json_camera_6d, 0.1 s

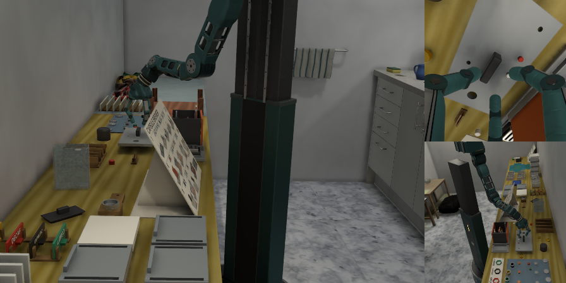R -298 -89 2168, -3 96 27, 100 2 4, 46, tips 0 -32 153, 27 16 153, -27 16 153. Base. Camera 620, 3 -96 -27
{"arm": {"position": [-0.298, -0.089, 2.168], "rotation": [-0.035, -0.270, 0.962, 0.999, 0.022, 0.042], "gripper": 0.046, "thumb": [0.000, -0.032, 0.153], "index": [0.027, 0.016, 0.153], "middle": [-0.027, 0.016, 0.153]}, "base": [0.000, 0.000, 0.000]}

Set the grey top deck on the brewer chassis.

{"arm": {"position": [-0.297, -0.074, 2.171], "rotation": [-0.034, -0.270, 0.962, 0.999, 0.023, 0.041], "gripper": 0.046, "thumb": [0.000, -0.032, 0.153], "index": [0.027, 0.016, 0.153], "middle": [-0.028, 0.016, 0.153]}, "base": [0.000, 0.000, 0.000]}
